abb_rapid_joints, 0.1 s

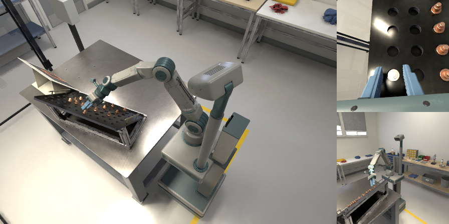R joints -8 27 14 97 67 28 141, 645 318 309, 43 69 -59, 24 -71 -66, 34. Torso joints 590. Base. Camera -199 626 1284, 35 -47 -81, -81 -59 -1
MoveAbsJ [-8.1,27.3,13.9,96.8,67.1,27.7,140.6], vmax, fine, tool0;
g_MoveTo 33.8;
Set_torso [589.7];
Set_base [0.0,0.0,0.0];

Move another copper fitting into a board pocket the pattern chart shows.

MoveAbsJ [-8.2,28.2,14.9,97.3,68.8,26.1,138.7], vmax, fine, tool0;
